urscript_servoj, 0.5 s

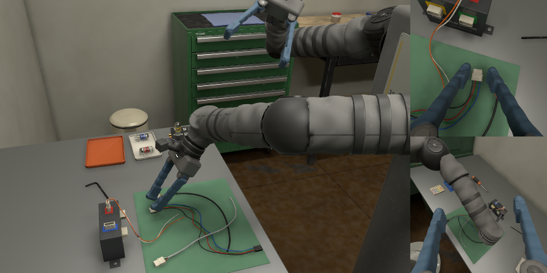R joints 55 52 -17 143 -121 93 -30, 412 -111 437, 49 72 -50, 87 -34 37, 124. L joints 84 -10 -119 63 -146 83 85, 655 -67 35, 56 22 -80, 36 -93 0, 30. Camera 563 647 661, -5 -86 -51, -100 5 1
servoj([0.9670, 0.9017, -0.2960, 2.4905, -2.1060, 1.6296, -0.5264]) # right
rq_move(0) # right
servoj([1.4697, -0.1697, -2.0728, 1.0924, -2.5398, 1.4527, 1.4887]) # left
rq_move(193) # left

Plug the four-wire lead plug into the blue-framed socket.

servoj([0.9667, 0.9015, -0.2963, 2.4897, -2.1060, 1.6293, -0.5272]) # right
servoj([1.4301, -0.1822, -2.0831, 1.0497, -2.5540, 1.4273, 1.4972]) # left
